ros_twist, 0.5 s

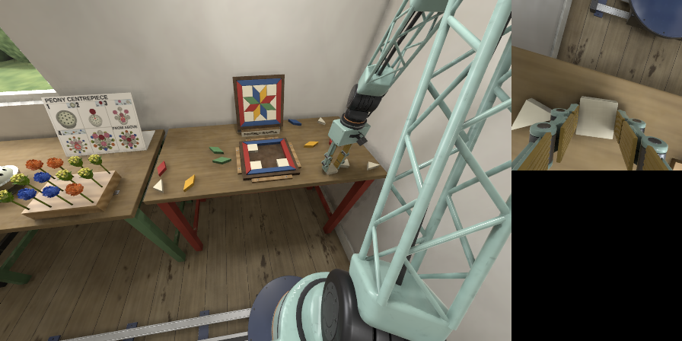R 586 -252 40, 0 0 -100, -15 99 0, 54. Base. Camera 59 199 652, 66 -9 -75, -13 -99 0

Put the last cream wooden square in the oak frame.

twist: {linear: {x: 0.046, y: 0.055, z: 0.081}, angular: {x: -0.02, y: -0.01, z: -0.02}}
gripper: {position: 0.044}
cmd_vel: {linear: {x: 0.000, y: 0.000}, angular: {z: 0.000}}
